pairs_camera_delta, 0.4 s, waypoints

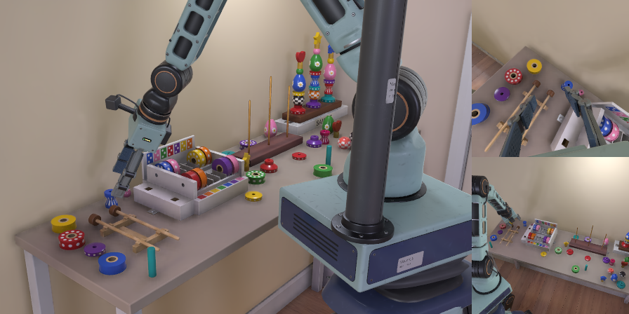R -255 45 1203, -47 72 52, -13 -63 76, 69. Base. Camera 591, 1 -93 -36

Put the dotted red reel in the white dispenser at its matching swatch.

position x=-73 y=+79 z=-70 rotation rx=-18.8 ry=+0.7 rz=+20.5 | base forward=+0 left=+0 turn_left=+0.0
